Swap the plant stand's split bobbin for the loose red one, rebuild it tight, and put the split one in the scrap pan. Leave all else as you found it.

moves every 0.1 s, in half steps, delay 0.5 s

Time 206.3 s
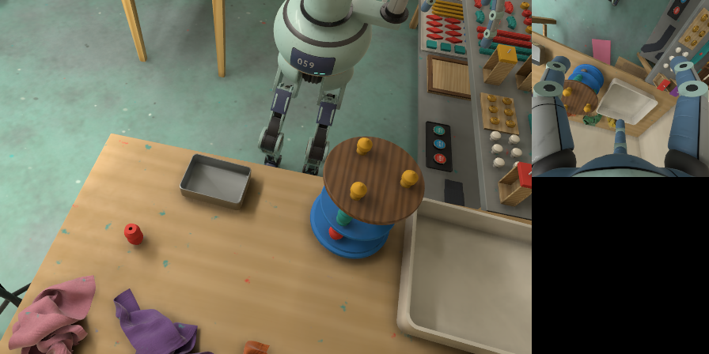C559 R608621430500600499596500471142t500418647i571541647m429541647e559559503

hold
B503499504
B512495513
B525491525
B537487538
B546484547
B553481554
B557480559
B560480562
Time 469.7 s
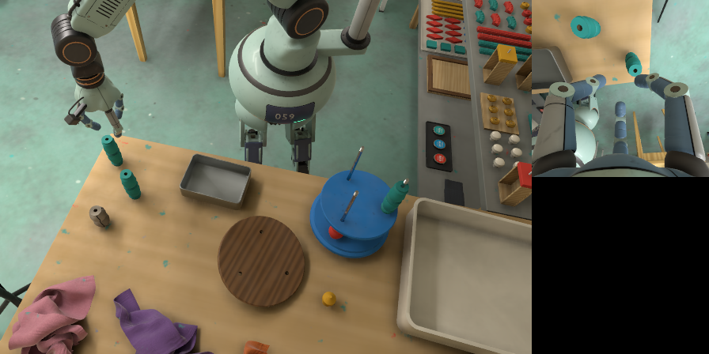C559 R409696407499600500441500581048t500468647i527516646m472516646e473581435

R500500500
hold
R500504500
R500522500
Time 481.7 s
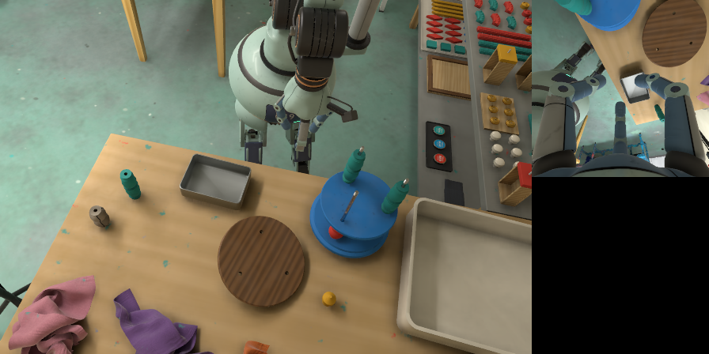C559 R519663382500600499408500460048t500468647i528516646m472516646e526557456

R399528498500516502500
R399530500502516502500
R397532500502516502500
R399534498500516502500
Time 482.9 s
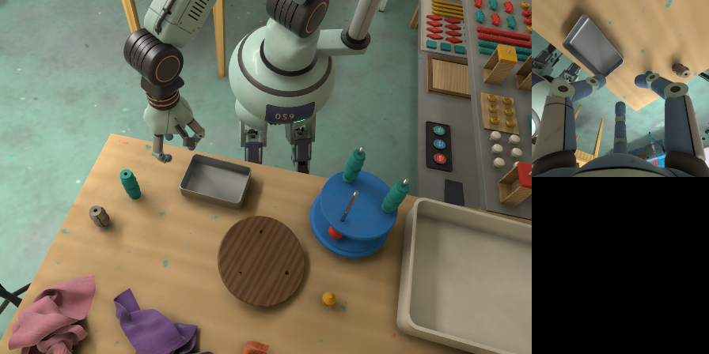C559 R452681382500600500400500495048t500468647i528516646m472516646e500569431

R447566501500508502500
R472556498
R490542499500502502500
R500522500
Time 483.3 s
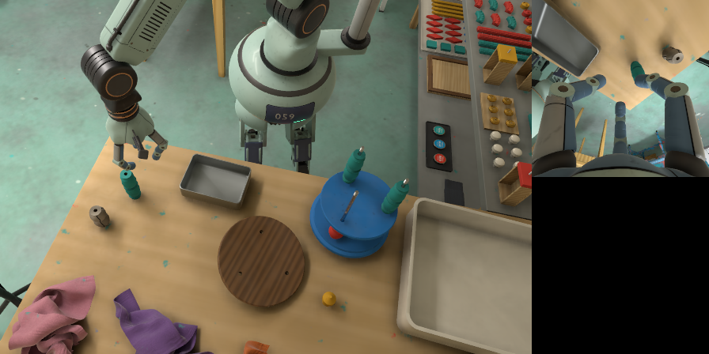C559 R432691382500600500400500505048t500468647i528516646m472516646e485579425

R502506500
hold
hold
R500520502
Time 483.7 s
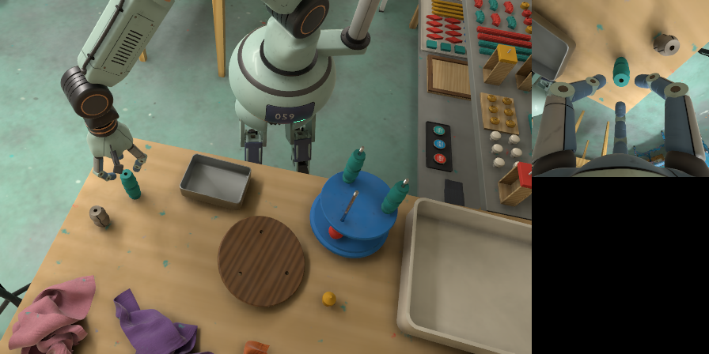C559 R422704382500600500400500510048t500468647i528516646m472516646e476587421

R500540502500502500500
R500552502500504500500
R498554502
R500548502
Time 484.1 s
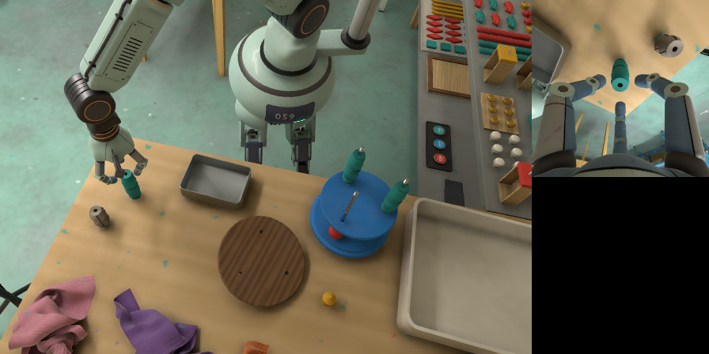C559 R422705382499600500401499510048t500468647i528516646m472516646e476587421

R500536500
R500520500
hold
R500500500
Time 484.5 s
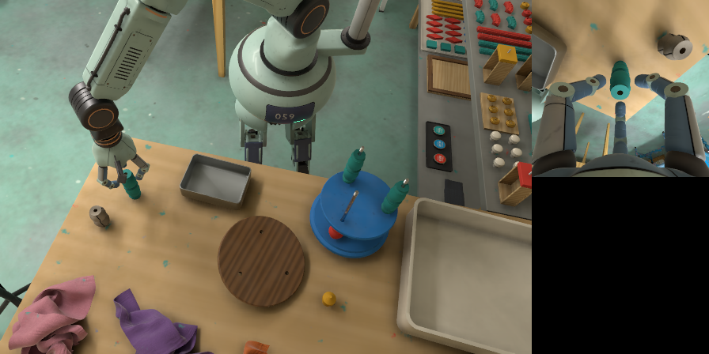C559 R422714382499600500401499512048t500468647i528516646m472516646e473592418

hold
Rt500506500i495497500m504497500
Rt500512500i490494500m510494500
Rt500511500i490494500
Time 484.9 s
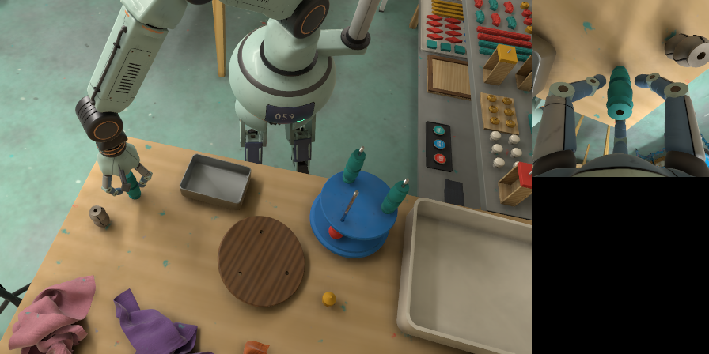C559 R422721382499600500401499512048t500468647i528516646m472516646e471595417

Rt500505500i496498500m505497500
Ri499499500
Rt500504498i495497498m505497498
Rt500509496i489494495m510494495
Rt500511495i486492493m514492493
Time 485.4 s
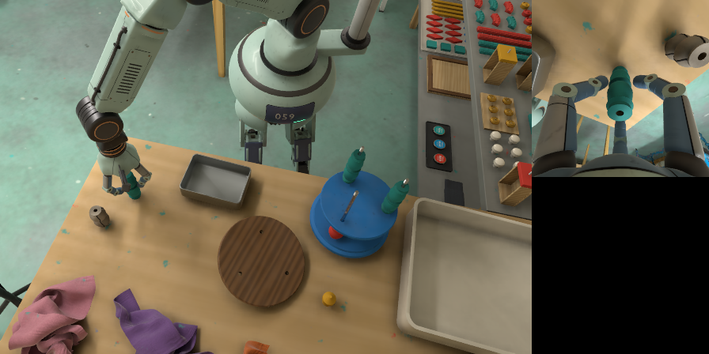C559 R422721382499600500401499512034t500476647i522513647m478513646e471595417

hold
hold
hold
hold
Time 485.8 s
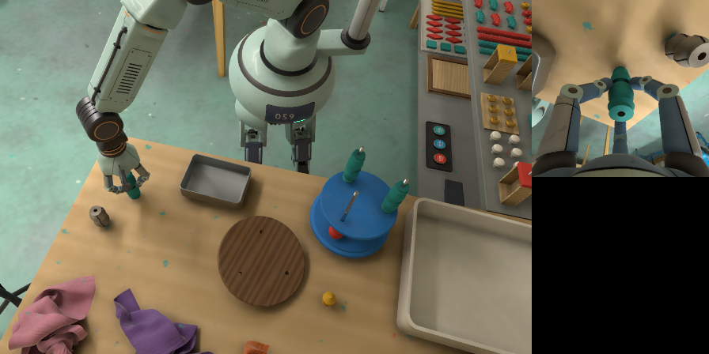C559 R422721382499600500401499512028t500479646i519511647m480511646e471595417

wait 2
R502482498
R508462497500498500500
R531446494500492500500
R556436490500486500500
R573434484500482500500
R579438483500480500500
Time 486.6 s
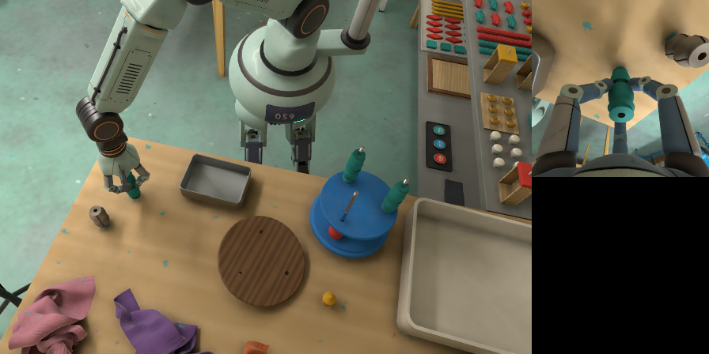C559 R422721382499600500401499512026t500480646i518510646m481511646e471595417

R583440481500478500500
R583440481500478500500
R585442481500476500500
R588444480500474498500
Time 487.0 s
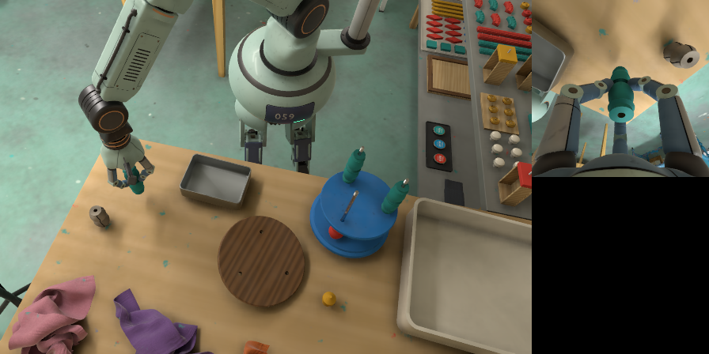C559 R430708380499600499400499504026t500480646i518510646m481511646e482584420

R588446480500472498500
R585448481500474500500
R587448482500474500500i487494494
R588448480500472498500
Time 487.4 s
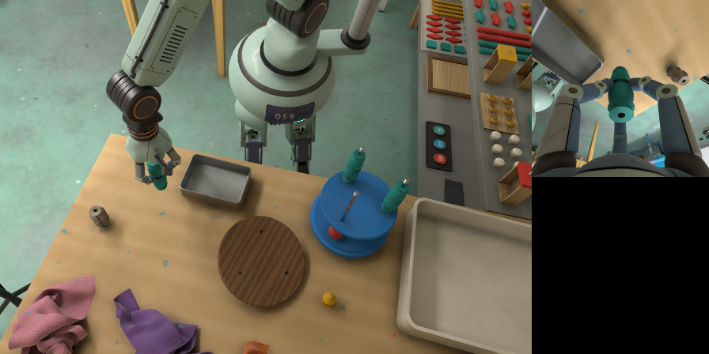C559 R449695376498600499401498488026t500480646i518510646m481511646e497573424

R590448480500470498500
R588450480500472500500
R590450478500472500500
R590452478500472498500
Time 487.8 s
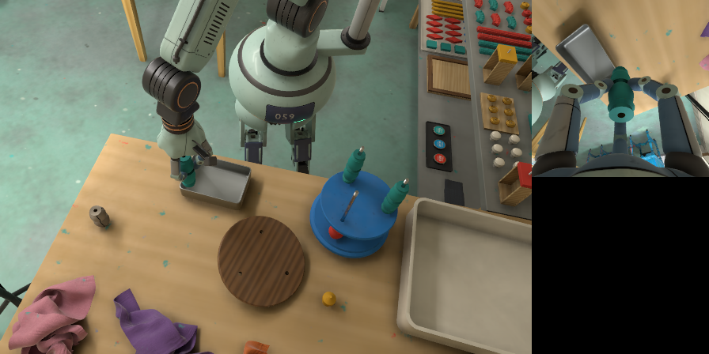C559 R468683372497600498405497468026t500480646i518510646m481511646e509566431

R590454480500472498500
R592454480500472500500
R594456479500474500500
R594458479500476498500
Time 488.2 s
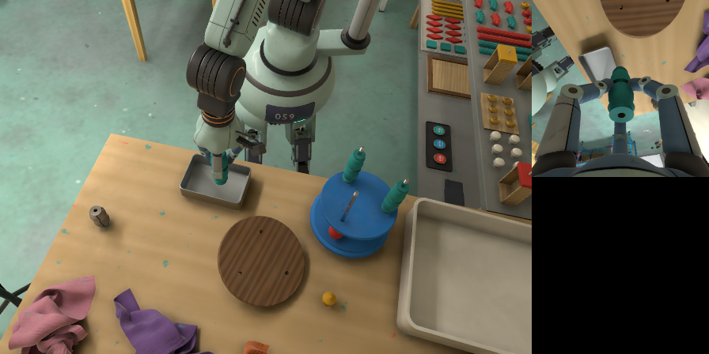C559 R488672368497600498415497448026t500480646i518510646m481511646e519562437

R594458479500476498500
R594460479500476500500
R596464479500478500500
R596466477500478500500
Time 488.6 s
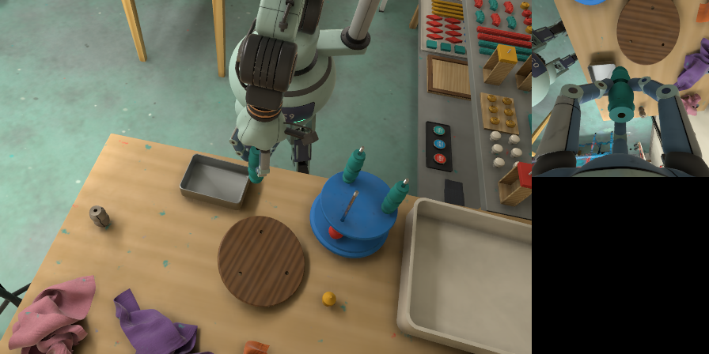C559 R505663364497600497426496433026t500480646i518510646m481511646e523561441

R596472477500480498500
R592484480500484498500
R575502484500488498500
R554516487500490500500
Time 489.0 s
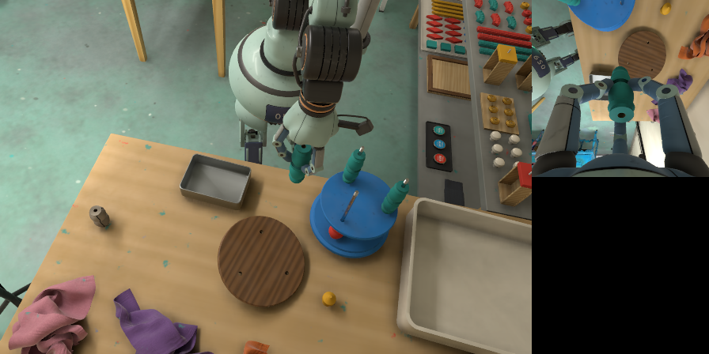C559 R529653359497600497441496419026t500480646i518510646m481511646e528561442

R527526492500494500500
R510530497
R502520500500498498500
hold
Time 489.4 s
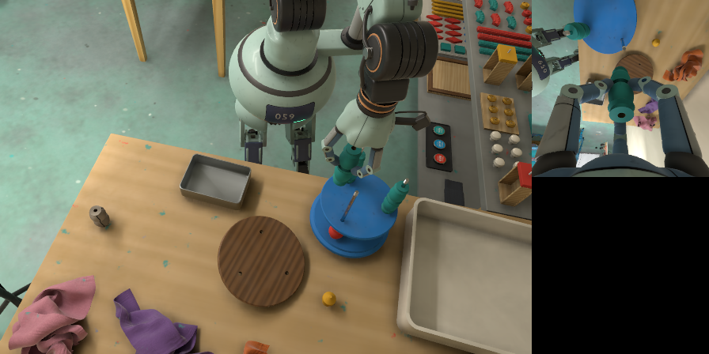C559 R549648354497600497453496412026t500480646i518510646m481511646e532563437

hold
hold
R498502500
R498506500
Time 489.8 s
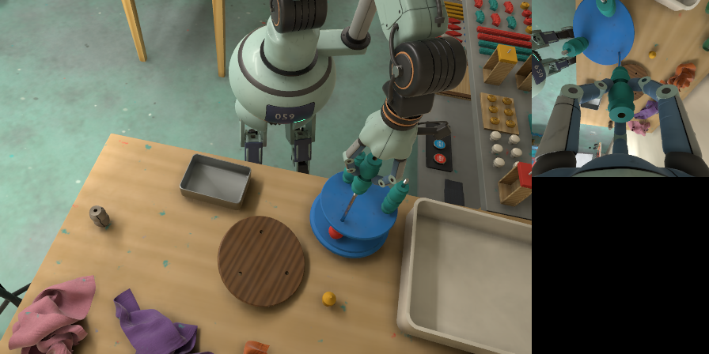C559 R555653353497600497456497410026t500480646i518510646m481511646e534564434

R498508500
R500506500
R500508500
R500508500
hold
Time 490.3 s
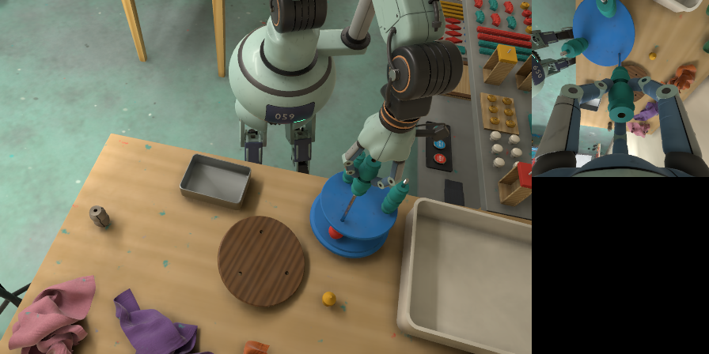C559 R555654353498600497457497410026t500480646i518510646m481511646e534564434

R500502500
hold
hold
R500520500
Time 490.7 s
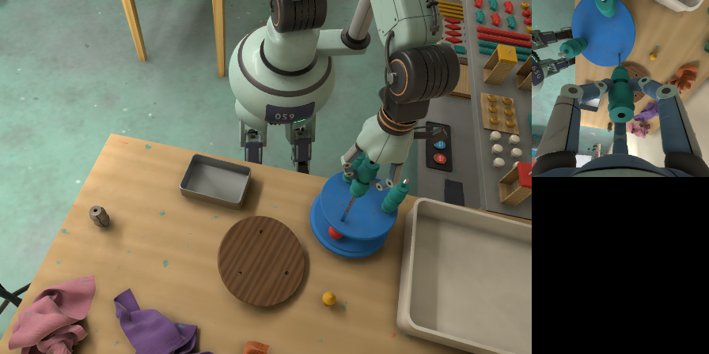C559 R555656353498600497457497410026t500480646i518510646m481511646e534564433

R500542500
R500556500
R500570500
R500570500
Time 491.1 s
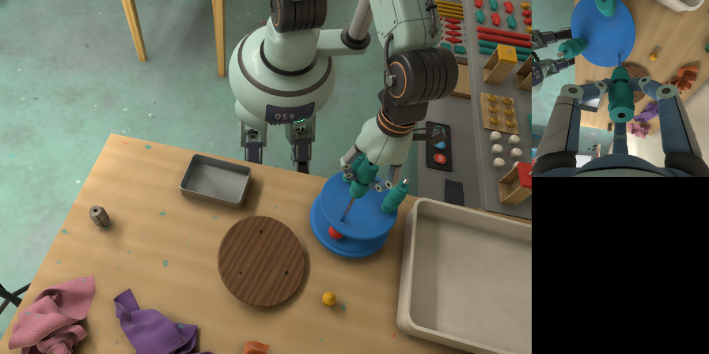C559 R555656353498600497457497410026t500480646i518510646m481511646e534564433

R500570500t500508497i488496495
R500568500
R498564500
R498552500m515491493
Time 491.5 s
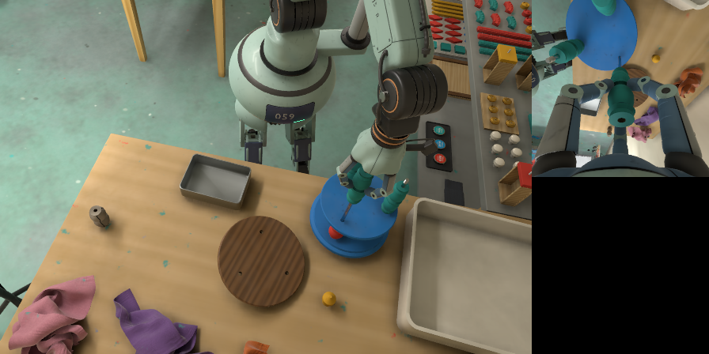C559 R555668353498600498457497410025t500481646i518509645m480511646e535566429

R500538500
R500526500
R500520500
Rt500505498i492499497m510494495
